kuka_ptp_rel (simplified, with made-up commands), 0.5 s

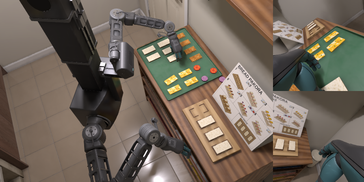R joints 90 68 -58 128 -102 96 -124, 451 -251 1134, 0 0 -100, 100 0 0, 96, tips 15 -12 123, 21 106 124, 4 106 125, -13 107 122. L joints 83 110 -101 106 126 -57 -75, 338 526 860, 1 -1 -100, -59 81 -1, 63, tips 15 -8 125, 23 -86 126, 7 -86 125, -10 -41 66. Torso joints 282. Base. Camera 541 -691 2404, -23 49 -84, 97 21 -14

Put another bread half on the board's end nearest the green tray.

R: PTP_REL {A1 0.00, A2 -0.01, A3 -0.01, A4 0.05, A5 0.01, A6 0.00, A7 0.07}
L: PTP_REL {A1 -0.43, A2 0.14, A3 -2.17, A4 -3.12, A5 1.60, A6 0.25, A7 -4.23}
L: GRIP(62.3)
